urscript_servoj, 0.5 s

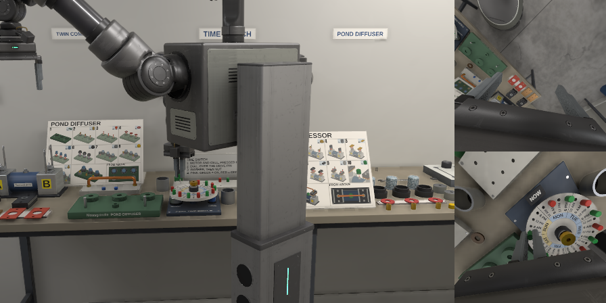R joints 89 10 -115 100 -66 -5 62, 465 -87 110, 0 0 -100, -89 -46 0, 11. L joints -14 136 18 107 -73 42 127, 417 477 480, 0 0 -100, 0 100 0, 110. Torso joints 827. Base. Camera -899 822 587, 74 -63 -23, -64 -77 0
servoj([1.5553, 0.1754, -2.0009, 1.7475, -1.1488, -0.0857, 1.0770]) # right
rq_move(230) # right
servoj([-0.2473, 2.3814, 0.3219, 1.8623, -1.2689, 0.7298, 2.2183]) # left
rq_move(0) # left
set_torso([0.827])
set_base([0.000, 0.000, 0.0000])

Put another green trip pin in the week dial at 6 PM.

servoj([1.5289, 0.0921, -2.0175, 1.7095, -1.1293, -0.1046, 1.0897]) # right
rq_move(255) # right
servoj([-0.2488, 2.3771, 0.3214, 1.8655, -1.2667, 0.7252, 2.2207]) # left
set_torso([0.829])
set_base([0.000, 0.000, -0.0003])
